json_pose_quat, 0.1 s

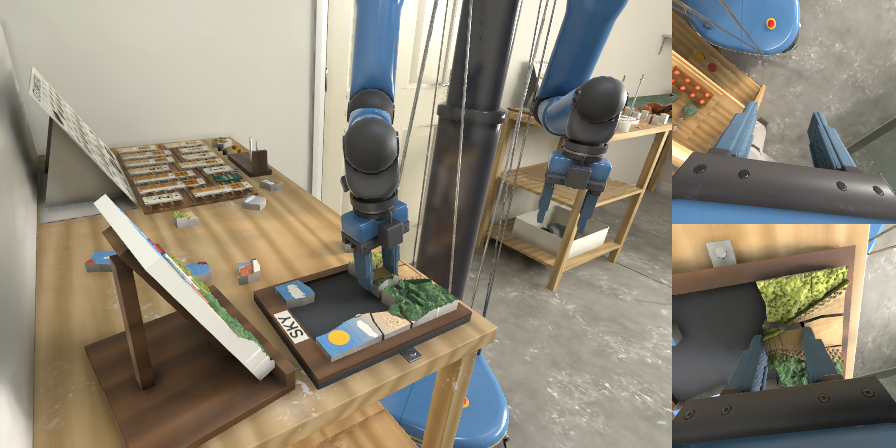R 499 -34 44, -15 9 -98, -84 52 18, 41. L 219 236 91, 0 0 -100, 0 100 0, 60. Base. Camera 1062 122 416, -83 -35 -44, -41 91 5
{"right": {"position": [0.499, -0.034, 0.044], "rotation": [0.043, 0.485, -0.870, -0.077], "gripper": 0.041}, "left": {"position": [0.219, 0.236, 0.091], "rotation": [0.000, -0.002, -1.000, 0.001], "gripper": 0.060}, "base": [0.000, 0.000, 0.000]}

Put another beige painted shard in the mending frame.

{"right": {"position": [0.498, -0.034, 0.040], "rotation": [0.042, 0.485, -0.870, -0.075], "gripper": 0.032}}
